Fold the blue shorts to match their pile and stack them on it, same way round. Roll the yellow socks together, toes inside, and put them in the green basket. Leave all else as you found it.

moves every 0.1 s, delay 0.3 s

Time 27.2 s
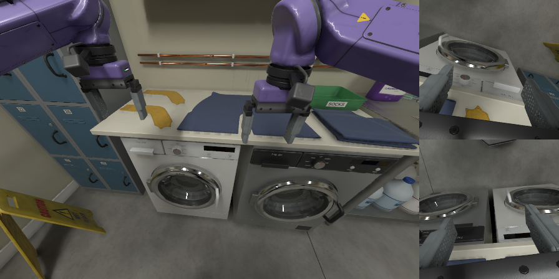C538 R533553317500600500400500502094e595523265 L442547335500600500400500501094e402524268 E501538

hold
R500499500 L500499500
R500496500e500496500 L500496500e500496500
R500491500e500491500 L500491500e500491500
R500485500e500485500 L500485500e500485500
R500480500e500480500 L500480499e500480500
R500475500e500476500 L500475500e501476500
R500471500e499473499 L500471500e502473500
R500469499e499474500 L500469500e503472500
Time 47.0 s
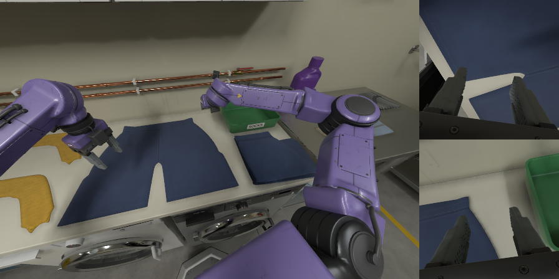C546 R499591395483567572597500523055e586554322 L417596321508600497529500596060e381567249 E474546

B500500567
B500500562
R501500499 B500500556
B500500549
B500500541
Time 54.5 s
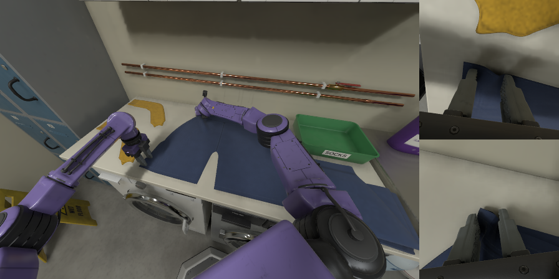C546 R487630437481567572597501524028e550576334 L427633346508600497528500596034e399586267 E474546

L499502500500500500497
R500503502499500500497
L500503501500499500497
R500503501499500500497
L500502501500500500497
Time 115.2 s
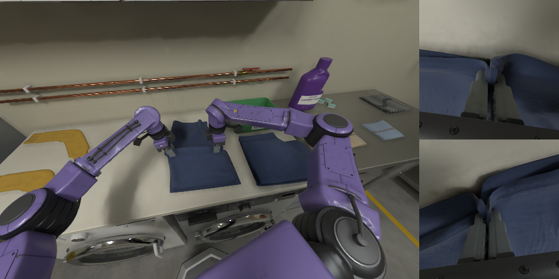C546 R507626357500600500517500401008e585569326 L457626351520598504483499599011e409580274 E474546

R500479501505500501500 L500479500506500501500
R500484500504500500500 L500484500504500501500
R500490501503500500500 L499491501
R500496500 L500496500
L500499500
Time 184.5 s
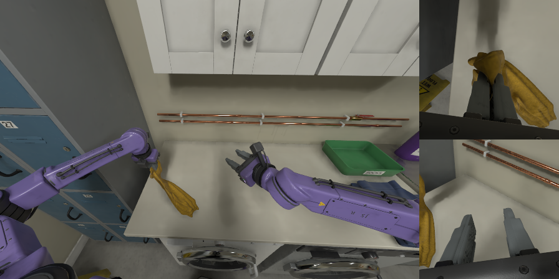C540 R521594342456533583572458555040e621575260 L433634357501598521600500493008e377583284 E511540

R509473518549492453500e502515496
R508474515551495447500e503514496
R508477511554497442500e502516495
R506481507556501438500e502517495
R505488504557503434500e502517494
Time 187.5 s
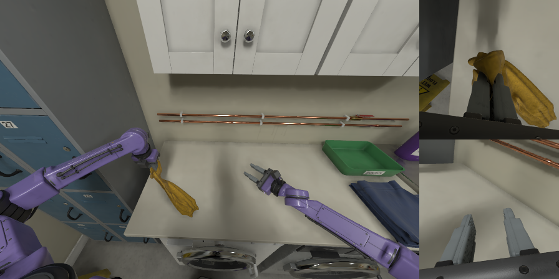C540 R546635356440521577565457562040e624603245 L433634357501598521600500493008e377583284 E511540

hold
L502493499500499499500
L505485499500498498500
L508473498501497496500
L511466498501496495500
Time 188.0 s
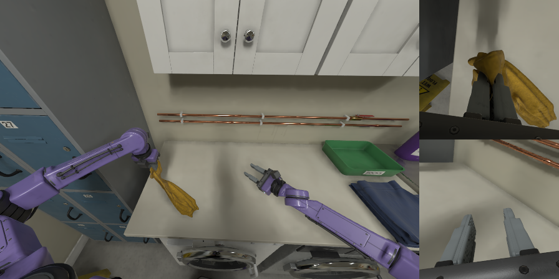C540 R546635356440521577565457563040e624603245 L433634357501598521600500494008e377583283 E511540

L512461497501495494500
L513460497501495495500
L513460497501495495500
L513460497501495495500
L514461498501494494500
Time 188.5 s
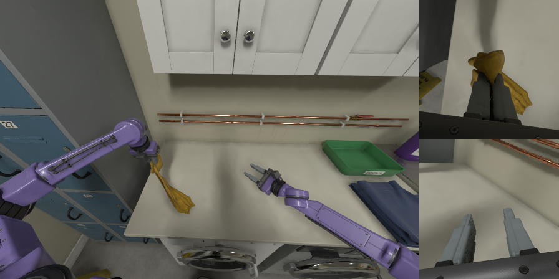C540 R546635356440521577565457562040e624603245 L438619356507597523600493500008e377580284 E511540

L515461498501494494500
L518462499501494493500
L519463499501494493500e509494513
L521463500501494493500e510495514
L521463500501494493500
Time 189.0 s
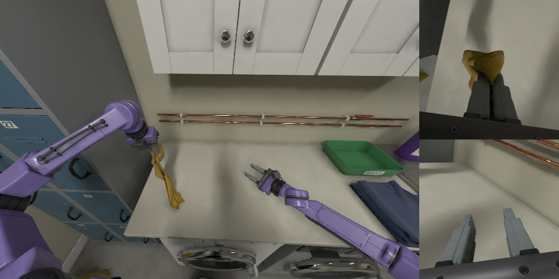C540 R546635356440521577565457562040e624603245 L444602355513596525598485508008e379576287 E511540

L521463500502494494500
L520463499502493494500
L521463499502493493500
L521463500501493493500
L522465501501494493500
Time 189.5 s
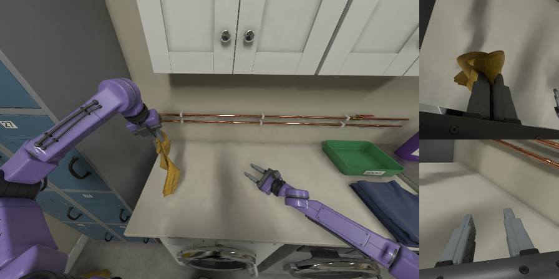C540 R546635356440521577565457562040e624603245 L454585355520594529595475517008e384572294 E511540

L525467502501494493500e516487514
L528469503502493493500e518488515
L531471504502493492500e520489516
L533473505502493492500
L534474505502493492500
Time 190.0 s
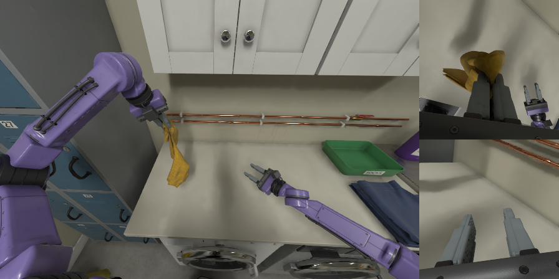C540 R546635356440521577565457562040e624603245 L464569356526591533590465526008e390566299 E511540

L534474506502492492500
L533473505502492492500
L533474506502492492500
L533475506502493492500e525488511
L536481507502493493500e527491512
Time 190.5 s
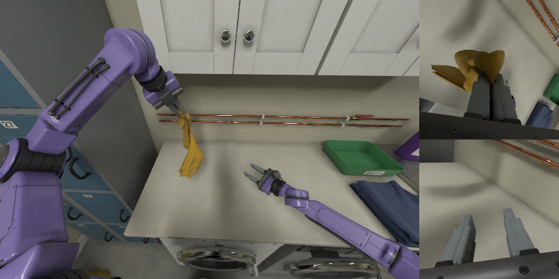C540 R546635356440521577565457562040e624603245 L477559358532587538583455534008e398561305 E511540

L538487509502494493500e528493512
L540491510502494493500e528494511
L541493510502494493500e528495510
L541493510502494493500e529495509
L539493510502494494500e530495508
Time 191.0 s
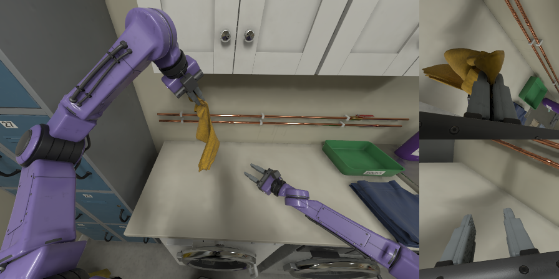C540 R546635356440521577565457562040e624603245 L495550361537582544572445541008e412554310 E511540

L533494509502495495500
L525496506502496496500
L514498504
hold
hold
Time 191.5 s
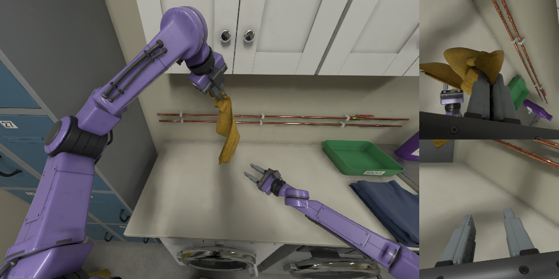C540 R546635356440521577565457562040e623603245 L511547365540578549564438546008e424552314 E511540

L500500500500500499500
L500500500
hold
hold
hold
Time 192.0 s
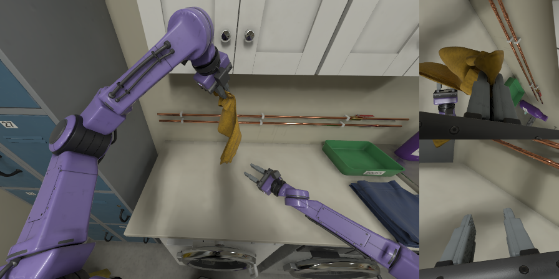C540 R546635356440521577565457563040e624603245 L513547366541577550563437546008e426552314 E511540

hold
hold
hold
hold
hold
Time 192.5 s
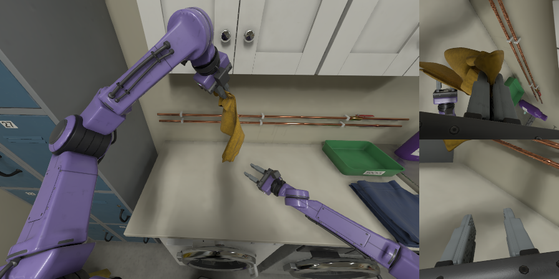C540 R546635356440521577565457563040e624603245 L513547366541577550563437546008e426552314 E511540

hold
hold
hold
hold
hold
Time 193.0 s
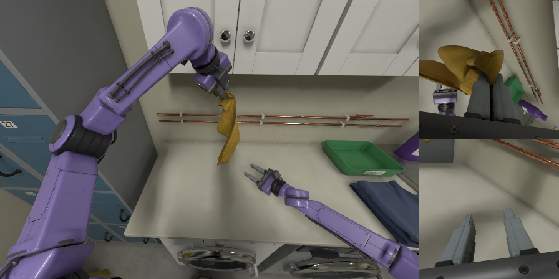C540 R546635356440521577565457563040e624603245 L513547366541577550563437546008e425552314 E511540

hold
hold
hold
hold
hold
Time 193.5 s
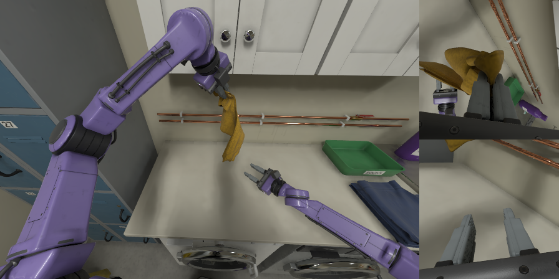C540 R546635356440521577565457563040e624603245 L513547366541577550563437546008e425552314 E511540

hold
hold
hold
hold
hold
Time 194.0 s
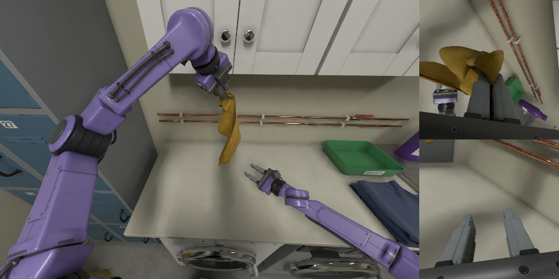C540 R546635356440521577565457563040e624603245 L513547366541577550563437546008e425552314 E511540

hold
hold
hold
hold
hold
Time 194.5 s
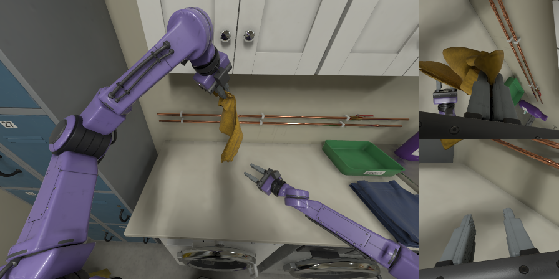C540 R546635356440521577565457563040e624603245 L513547366541577550563437546008e425552314 E511540

hold
hold
hold
hold
hold
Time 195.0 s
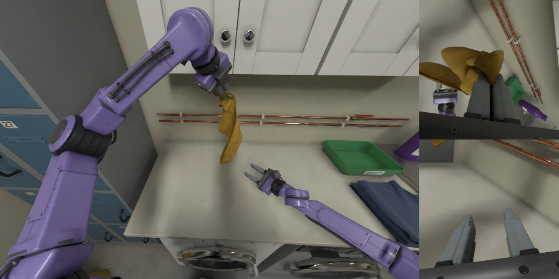C540 R546635356440521577565457563040e624603245 L513547366541577550563437546008e425552314 E511540

hold
hold
hold
hold
R500500500500500500540 L501500500500497499500
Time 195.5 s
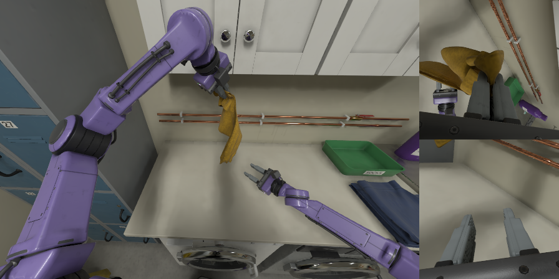C540 R546635356440521577565457563040e624603245 L513547366541577550563437546008e425552314 E511540

R500500500500500500540 L502501500499495498500
R500500500500500500540 L503503500499491498500
R500500500500500500515 L503504500498489497500
L504505501498487497500
L504505501498486496500
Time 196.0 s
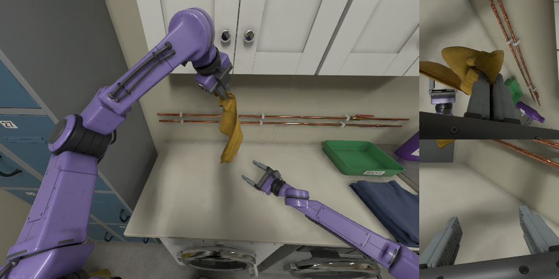C540 R546635356440521577565457563081e624603245 L513547366540576551560437548008e426552314 E511540

L504505501498486496500
L504505501498486496500e506497500
L504505500498486497500
L504505500498486497500
L504505500498486496500
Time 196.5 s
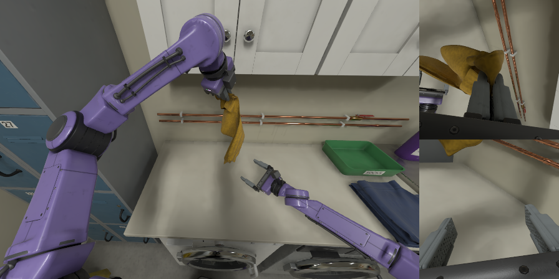C540 R546635356440521577565457563094e624603245 L515550366532576556544435562008e428549313 E511540

L503505501497487496500
L503505501497487496500
L503505501498487496500
L504506500498486497500e510496499
L504506500498486497500
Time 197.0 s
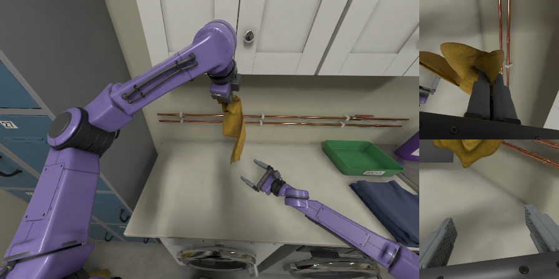C540 R546635356440521577565457563094e623603245 L516552366524577559527436572007e431546312 E511540

L504505500498486497500
L504505500498486496500
L503505500498486496500
L503506500497486496500
L503505500498487496500
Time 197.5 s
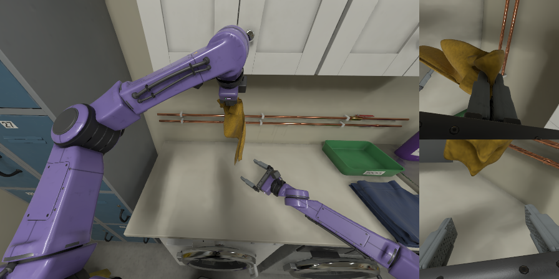C540 R546635356440521577565457563094e623603245 L518555367515578561508437578007e435544311 E511540

L504505500498487496500
L504506500498487497500e513497498
L504505499498486497500e515497498
L504505500498486497500
L504505499498486496500
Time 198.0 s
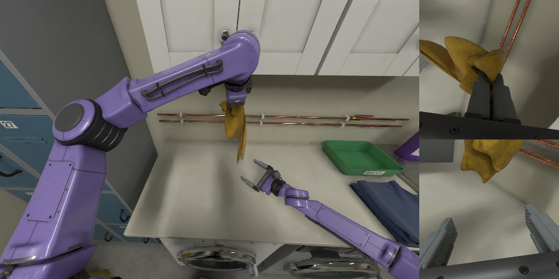C540 R546635356440521577565457563094e623603245 L520557367508579561490440579007e439541310 E511540

L504505499498486496500
L504505499498486496500
L504505500498487496500
L504506500498487496500
L503506500498486496500
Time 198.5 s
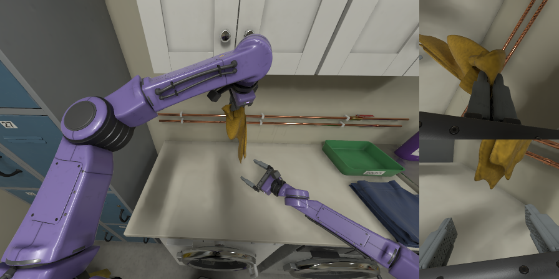C540 R546635356440521577565457562094e623603245 L521559366499581559470444577007e445540309 E511540

L503506499497486497500
L503504499498489497500e513501498
L503503499499492498500
L502502499499495498500
hold
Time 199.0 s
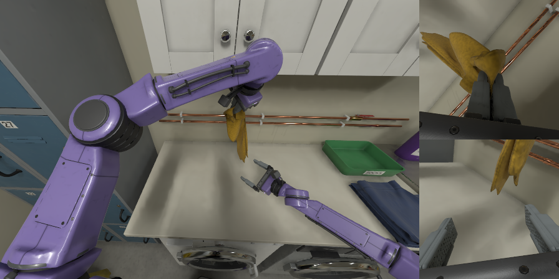C540 R546635356440521577565457563094e624603245 L523562366491583555451448570007e452538307 E511540

hold
hold
hold
hold
hold
